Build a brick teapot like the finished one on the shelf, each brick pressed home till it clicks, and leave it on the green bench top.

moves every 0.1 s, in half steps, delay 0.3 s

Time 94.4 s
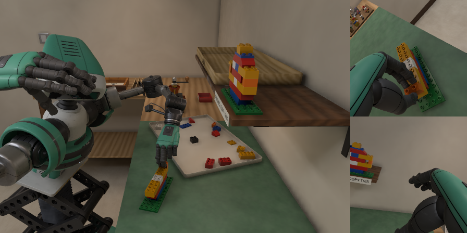C522 R448536368565570530576441472096t515488623i521606624m504606625r487607622l472604602e370597365 L488630462498600498525502597013t514468624i524440626m505440626r490457556l478459551e473590565

L543476579500476500500m501496500l500501503
L558502605500468500500i500497500r500502507l501502506
L561526611502466501500r500500504e466516585
L560542611502466501500r500500504l500500503e460518583
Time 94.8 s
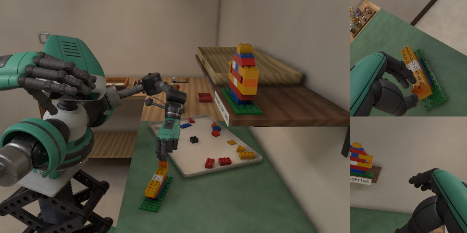C522 R448536367565570530576441472096t515488623i521606624m504606625r487607622l472604602e371597366 L489624465498600498523502597018t514470624i524437626m505437625r490457556l478459551e471587566

L559544608503466499500l500500502e455518579
L558540610503466499500r500500502
L559530608501466498500
L560518611503466499500r500501501l501500501
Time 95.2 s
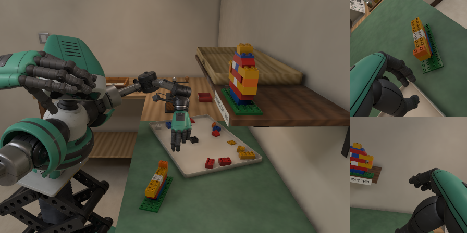C522 R448535368565570530576441472096t515488623i521606624m504606625r487607622l472604602e370597366 L501627487498600498499502600023t515472624i524434626m506434625r490459563l478460557e464590584

L562506614503464499500r500501501
L563500617502464501500e463506538
L563500617500464500500r500500501e466504531
L565498618503464499500
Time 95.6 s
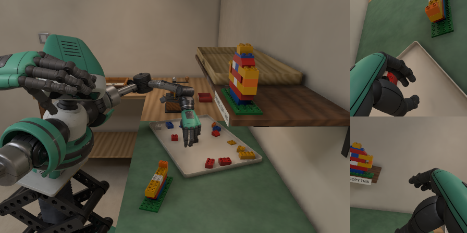C522 R448536368565570530576441472096t515488623i521606624m504606625r487607622l472604602e370597365 L511634506499600498478502598023t515472624i524434626m506434625r490459565l478461558e455595596

L565500618503462499500
L563504617503464499500
L564506615503464499500
L564506615503464499500e493498506
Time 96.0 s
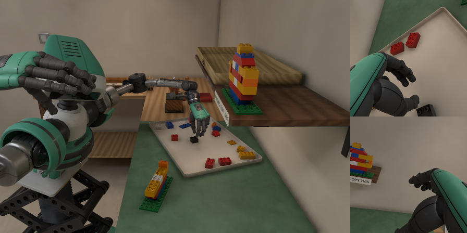C522 R448535368565570530576441472096t515488623i521606624m504606625r487607622l472604602e370597365 L525634533500600498452501588023t515472624i524434626m506434625r490460566l479461559e448596603

L564508615503464499500
L561508611501464498500
L556510604502466501500
L547510585503472499500
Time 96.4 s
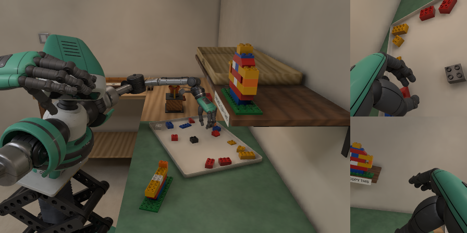C522 R448536368565570530576441472096t515488623i521606624m504606625r487607622l472604602e370597365 L538635557500600499431500572023t515472624i524434626m506434625r490460566l479461559e446598605

L535510562503480499500
L520504533
L508502512
hold
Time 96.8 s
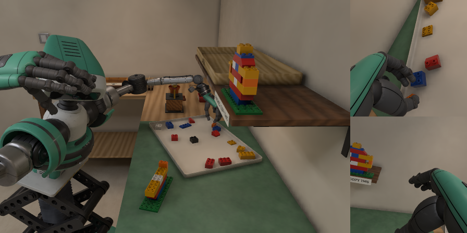C522 R448536368565570530576441472096t515488623i521606624m504606625r487607622l472604602e371597366 L549637578499600499416500554023t515472624i524434626m506434625r490460566l479461559e448598603

hold
hold
L501516503500498500500i500501500
L501532503500496500500t501495499i499504499m500503499r500500499
L501538503t500499501i500501500m500501500r500501500
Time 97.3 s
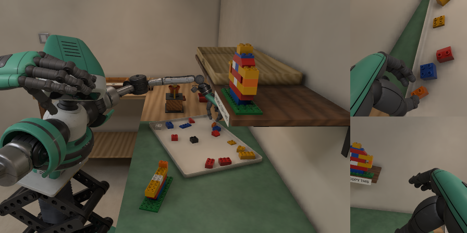C522 R448536368565570530576441472096t515488623i521606624m504606625r487607622l472604602e371597365 L551638583500600500414500551023t515472624i524434626m506434625r490460566l479461559e450598602

L499532502t500497499i500502499m500502499r500500499
L500518500t501491498i500505499m500505499r500500498l500500498
Lt500501500i500499500m500500501r500500501l500500501
Lr500500501
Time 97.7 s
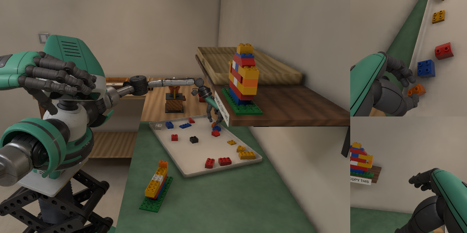C522 R448536368565570530576441472096t515488623i521606624m504606625r487607622l472604602e371597365 L552642583500600500413500549019t515470624i523437625m506435625r490460566l479461559e449600603

Lt499505502m500497501l500500501
Lt500502501
Lt500495500i500504500m500505500
Lt500493500m500505500
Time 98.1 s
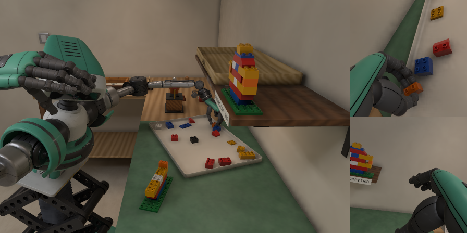C522 R448536368565570530576441472096t515488623i521606624m504606625r487607622l472604602e371597366 L552645583500600500413500549017t515469624i524437625m506437625r490460566l479461559e449601603

Li500504500m500505500
Lt500500499i500504500m500501500
Lt501489497i499504499m500505498r500500499
Lt502478492i498509497m500510495r500500497l501500497
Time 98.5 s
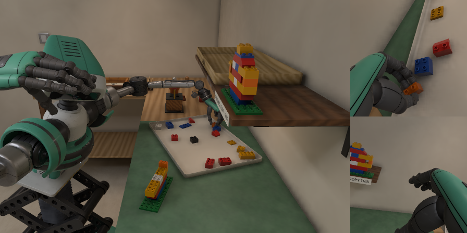C522 R448536368565570530576441472096t515488623i521606624m504606625r487607622l472604602e371597365 L552645583500600500413500549013t515468625i524439625m506440626r490460566l478461559e449601603

Lt504469487i498512495m499514493
Li498513495m499514493r500500497
L500484500i498514495m499515493r500500497l501500498e498490499
L500458500t503472488l501500498e502482496
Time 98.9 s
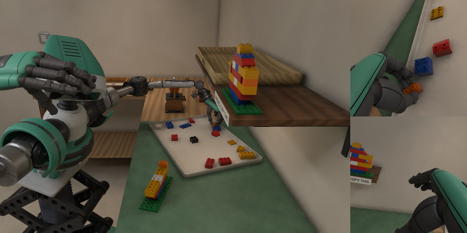C522 R448536368565570530576441472096t515488623i521606624m504606625r487607622l472604602e371597365 L552645583500600500413500549010t515466624i523440625m507441625r490460564l479460558e449601603

L488444477498504499500r500500497l500500498e495480502
L469452438498514499500
L452472403500524500500r500499497l500500498
L444484382500528500500
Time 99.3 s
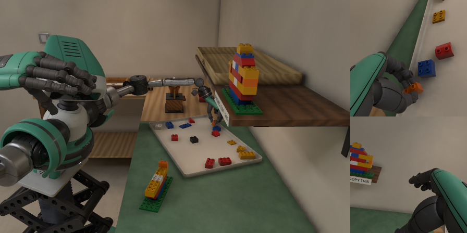C522 R448536368565570530576441472096t515488623i521606624m504606625r487607622l472604602e371597365 L552642583500600500413500549010t516465624i524440625m507441625r490460561l479460555e449599603

L440490376500530500500r500499498l500499498
L437492373500532500500e500494500
L437494373497532501500e510490492
L438496371497532501500r500499499l500499499e515488487
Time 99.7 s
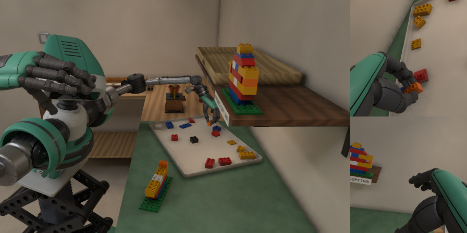C522 R448536368565570530576441472096t515488623i521606624m504606625r487607622l472604602e370597365 L544635566500600500420500561010t515465624i524440625m507441625r490459558l479460553e447598605

L437500373497532501500e522490481
L437500373499532502500e527488475
L437500373499530502500m498516492r499499499e531488470
L438498371497530501500e537486462
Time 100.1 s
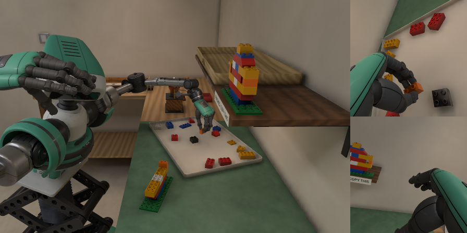C522 R448536368565570530576441472096t515488623i521606624m504606625r487607622l472604602e371597365 L530634537501600500438501578010t515465624i524440625m507441625r490459557l478459552e448596604

L438492375497530501500e540486455
L442478381497530501500e541480448
L443466384497528501500e540474441
L442458381498528499500e541470433
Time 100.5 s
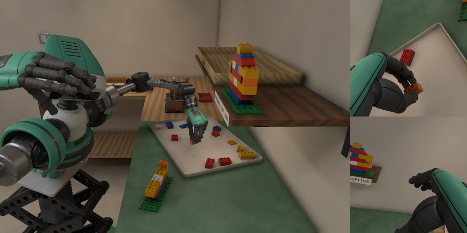C522 R448536368565570530576441472096t515488623i521606624m504606625r487607622l472604602e370597365 L518634511500600499456501590010t515465624i524440625m507441625r490458556l478459551e454593597

L441454379498530499500e539470423
L443456380500530500500e539474414
L443460380499530502500e535476408
L439474378499530502500e531482402
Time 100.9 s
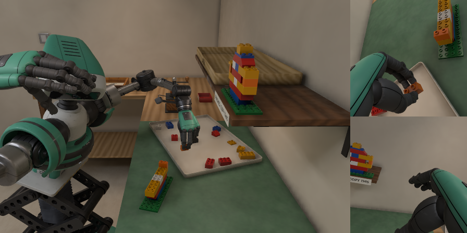C522 R448536368565570530576441472096t515488623i521606624m504606625r487607622l472604602e370597366 L506627486500600499475501597010t515465624i524440625m507441625r490458556l478459551e462588586

L438490375497530501500e527490398
L438508375498530499500e522500389
L442520377498528499500e516508388
L442522381497528501500e508516390
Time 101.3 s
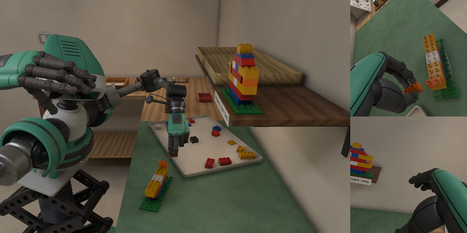C522 R448536368565570530576441472096t515488623i521606624m504606625r487607622l472604602e370597365 L496620465499600499494501600010t515465624i524440625m507441625r490458556l478459551e470583567

L446524396497526501500e502520400
L458524417498520499500e496516417
L474516446498512499500
L489508475
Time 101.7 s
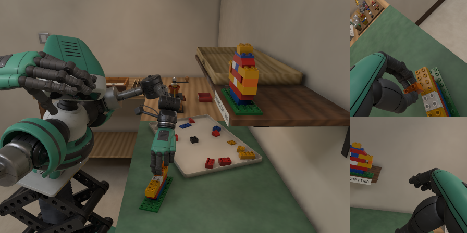C522 R448536368565570530576441472096t515488623i521606624m504606625r487607622l472604602e371597365 L483624437498600499517501599010t515465624i524440625m507441625r490458556l478459551e474584544

hold
L501498503498500499500
hold
L499500502
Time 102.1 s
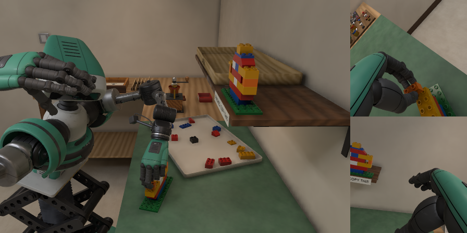C522 R448536368565570530576441472096t515488623i521606624m504606625r487607622l472604602e371597365 L479627427498600499525501597010t515465624i524440625m507441625r490458556l478459551e473587531

L498506505500508500500
L496510509500514500500
L497512507499512502500
L498510504
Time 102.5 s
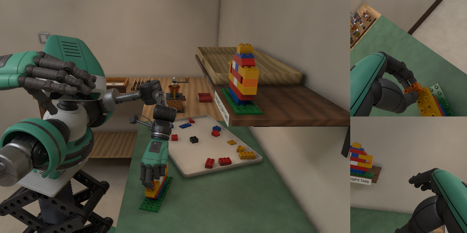C522 R448536368565570530576441472096t515488623i521606624m504606625r487607622l472604602e371597366 L479627427498600498525502597010t515465624i524440625m507441625r490458556l478459551e473587532

L499506502
L500504500
L501504498
L502504496
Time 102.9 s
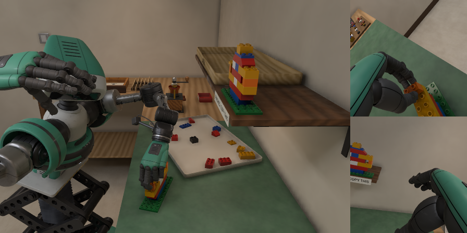C522 R448536368565570530576441472096t515488623i521606624m504606625r487607622l472604602e371597365 L478629428498600498532502595010t515465624i524440625m507441625r490458556l478459551e474590532

hold
L501506498
L500510500
L499512502
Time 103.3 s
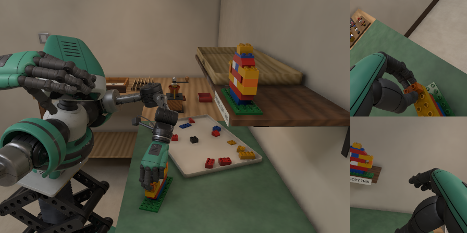C522 R448536368565570530576441472096t515488623i521606624m504606625r487607622l472604602e371597366 L478629428498600498531503595010t516465624i524440625m507441625r490458556l478459551e474590532

L499514502
L499514502
L499514502
hold
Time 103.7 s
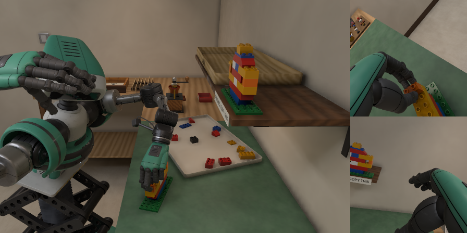C522 R448536368565570530576441472096t515488623i521606624m504606625r487607622l472604602e371597365 L478630428498600498531503595009t516465624i524440625m507441625r490458556l478459551e474590532

hold
L500508500t501485495i499507497m499508496
L500502500t500499500i500501500m500501500
L499500502t500501500i500499500m500499500
L499496502t500501500i500498500m500499500
L499474502t500501500i500498500m500498500
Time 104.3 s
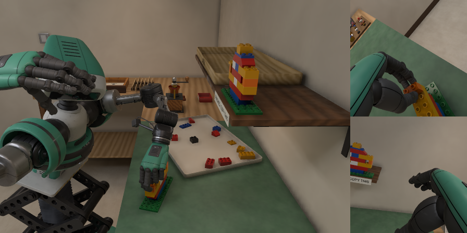C522 R448536368565570530576441472096t515488623i521606624m504606625r487607622l472604602e371597365 L478631428498600498531503595010t515466624i524440625m506441625r490458556l478459551e474591532

L505452504501496498500t500502500i500497500m500498500e493474501
L525452527500480496500t500508500i500492500m500491500r500500503l500501501e495460531
L551470552500460496500t500513500i500488500m500487500r500501504l501502505e498462567
L569490571498446495500t500510500i500491500m500490500r501503504l500501504e498464587
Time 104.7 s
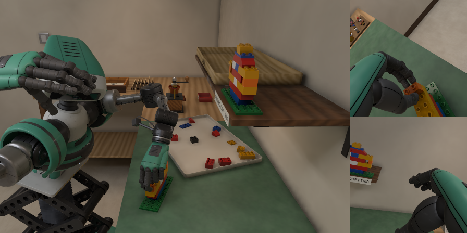C522 R448536368565570530576441472096t515488623i521606624m504606625r487607622l472604602e371597365 L478629428498600499532502595015t515468625i524438625m506439626r490458556l478459551e474590532

L574500578499440493500r500501505
L575508580501440492500r500500504l500500502
L576514579503440493500r500500504
L577518577503440493500r500500502e478464554
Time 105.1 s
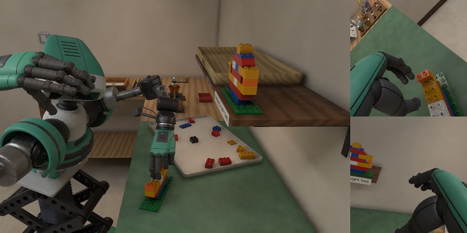C522 R448536368565570530576441472096t515488623i521606624m504606625r487607622l472604602e370597365 L485622435500600498514502599034t515477625i524428626m506429626r490458559l478460554e473583543

L577522577505438494500r500500502l501500502
L576524579505438494500
L574526578505438494500
L577528577507438494500l500500501
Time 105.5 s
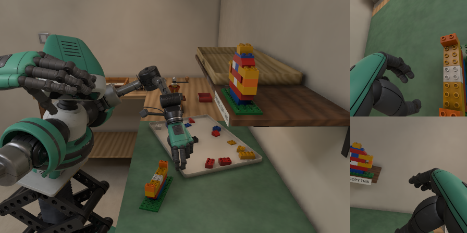C522 R448536368565570530576441472096t515488623i521606624m504606625r487607622l472604602e370597365 L502625453506600501467502594039t515480625i524426626m507426626r490460564l478460557e470576557

L578528575507440494500e492484499
L574528573509442495500e495488491
L568526568509446495500l500501501e500494487
L556526556508454497500e504500482
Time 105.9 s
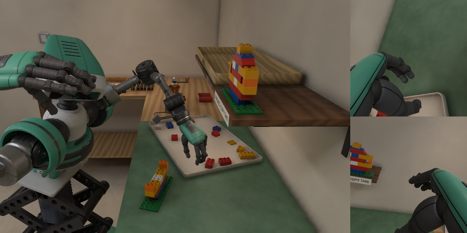C522 R448536368565570530576441472096t515488623i521606624m504606625r487607622l472604602e370597365 L518630469508599507430501571039t515480625i524426626m507426626r490459566l479460558e466572562

L545522542505464498500
L524514524503480499500
hold
L500498500501500498500
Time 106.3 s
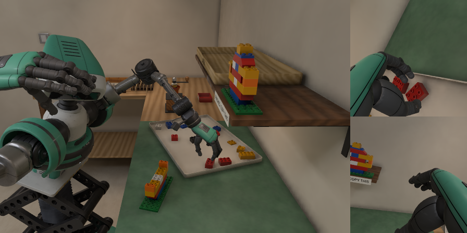C522 R448536368565570530576441472096t515488623i521606624m504606625r487607622l472604602e370597365 L530635482507599514410500544039t515480625i524426626m507426626r490459566l478461559e466571560

hold
hold
L502522501t500494500i500505500m500506500
L501542503
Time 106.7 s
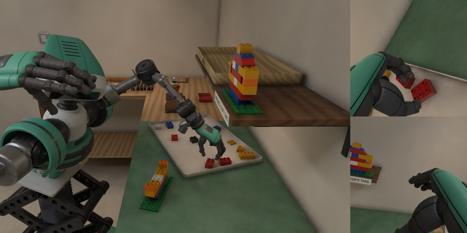C522 R448536368565570530576441472096t515488623i521606624m504606625r487607622l472604602e370597365 L534638487505599516405500532039t515480625i524426626m507426626r490459566l478461560e467571559

L501546503i500505500m500506500
L501532503t500495500i500506500m500506500
L499516502t500499500i500505500m500506500
Li500501499m500502499
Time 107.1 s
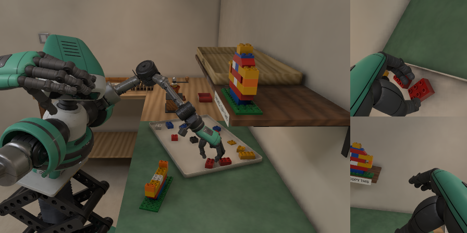C522 R448536368565570530576441472096t515488623i521606624m504606625r487607622l472604602e370597365 L535642487506598516405500533031t515476625i524429626m506431626r490459566l478461560e468573559

Lt501485496i499506498m499507497r500500499l501499499
L500498500t503471490i498511496m499512494r500500497l501500497
L500474500t504463485i498516495m499517492e492484499
L495446496500498500500i498517495r500500497l501500497
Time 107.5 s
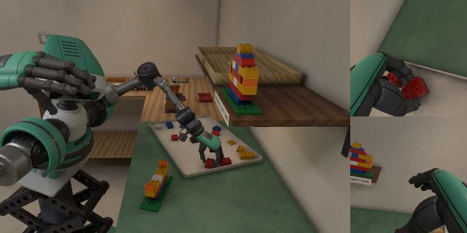C522 R448536368565570530576441472096t515488623i521606624m504606625r487607622l472604602e370597365 L535645487506598516405500532029t515477625i524433626m507434626r490459566l478461560e468574559

L469430473m499518492r500500497l501499497
L439432446500498500500
L416440424500498500500t503466486r500500497l500500498
L405446415500496500500i498518494l500500498e476456445
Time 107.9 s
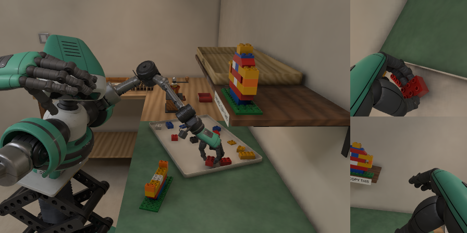C522 R448536368565570530576441472096t515488623i521606624m504606625r487607622l472604602e371597365 L534641487506598516405500532025t515474624i524433625m506433625r490460563l479461557e467572559

L400450411500496500500r500499497l500500498e474458436
L398454410498496499500e481474434
L396464409498496499500r500499498l500499498e490490434
L398478410500496500500e486492425
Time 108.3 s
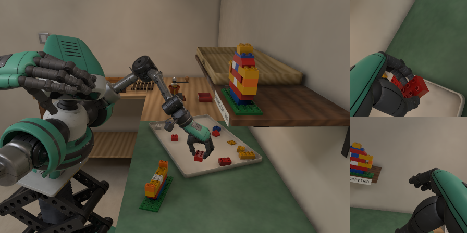C522 R448536368565570530576441472096t515488623i521606624m504606625r487607622l472604602e370597365 L520629473506599516405500530025t515473624i524433625m505433625r490460559l479460554e464565552

L400500411500496500500e480494414
L406524418r499499499l500499499
L423532432498498499500e495520434
L445532451e509534451
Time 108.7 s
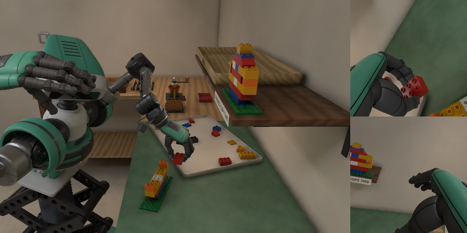C522 R448535368565570530576441472096t515488623i521606624m504606625r487607622l472604602e370597365 L499621455506599516404502528025t515474624i524433625m505433625r490459557l479459551e460560538

L471522476e512530473
L491508491
hold
hold
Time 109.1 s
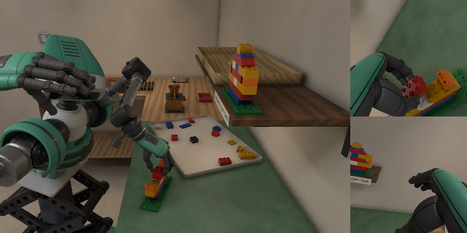C522 R448536367565570530576441472096t515488623i521606624m504606625r487607622l472604602e371597365 L483626440506599516403502526025t515474624i524433625m505433625r490458556l478458551e459564523

hold
L497504503499504502500
L494506504499508502500e513512510
L495508502e517518510
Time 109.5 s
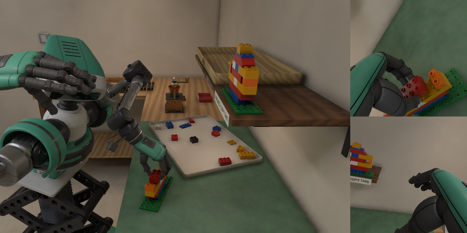C522 R448536368565570530576441472096t515488623i521606624m504606625r487607622l472604602e371597366 L482627439506599516403502526025t515474624i524433625m505433625r490458556l478458551e459565522

L497508501e515520505
L500506500e512516503
L500508500e513520501
L500510500e511518500
